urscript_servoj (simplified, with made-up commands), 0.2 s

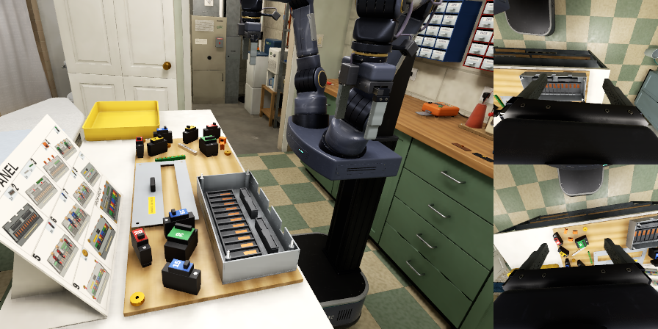R joints -34 13 3 89 -17 90 39, 370 -79 369, 0 0 -100, 0 100 0, 110. L joints 32 -2 -9 84 -15 85 -42, 284 518 337, 0 0 -100, 0 100 0, 110. Torso joints 576. Base. Camera 638 1052 532, -22 -86 -45, -97 22 6
right: servoj([-0.5855, 0.2278, 0.0579, 1.5531, -0.2907, 1.5781, 0.6732])
right: rq_move(0)
left: servoj([0.5593, -0.0400, -0.1557, 1.4603, -0.2688, 1.4897, -0.7248])
left: rq_move(0)
set_torso([0.576])
set_base([0.000, 0.000, 0.0000])

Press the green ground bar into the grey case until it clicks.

right: servoj([-0.5869, 0.2253, 0.0586, 1.5551, -0.2908, 1.5785, 0.6751])
left: servoj([0.5600, -0.0422, -0.1566, 1.4614, -0.2684, 1.4899, -0.7267])
set_base([0.046, 0.006, 0.0306])
